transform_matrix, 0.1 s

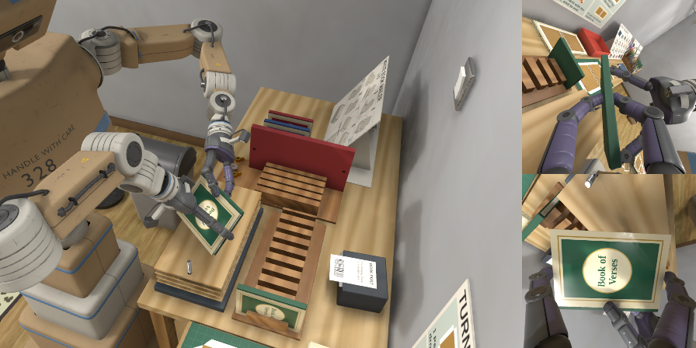R 420 50 226, 36 45 -82, -84 54 -7, 126, tips 0 -87 138, 0 87 139. L 432 84 260, 35 -88 -32, -45 -46 77, 6, tips 0 10 145, 0 -13 146. Base. Camera 680 -473 914, -19 69 -69, 94 32 6
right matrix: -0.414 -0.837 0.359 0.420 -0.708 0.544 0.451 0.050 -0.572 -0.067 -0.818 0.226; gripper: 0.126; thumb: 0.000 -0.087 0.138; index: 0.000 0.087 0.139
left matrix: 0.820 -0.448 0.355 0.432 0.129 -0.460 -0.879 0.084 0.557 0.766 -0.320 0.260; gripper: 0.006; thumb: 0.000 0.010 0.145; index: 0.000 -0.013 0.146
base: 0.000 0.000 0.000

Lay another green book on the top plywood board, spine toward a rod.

right matrix: -0.414 -0.836 0.360 0.420 -0.707 0.544 0.451 0.050 -0.573 -0.068 -0.817 0.226; thumb: 0.000 -0.080 0.142; index: 0.000 0.072 0.145
left matrix: 0.821 -0.448 0.354 0.432 0.130 -0.457 -0.880 0.084 0.556 0.769 -0.317 0.261; gripper: 0.000; thumb: 0.000 -0.016 0.129; index: 0.000 0.027 0.119
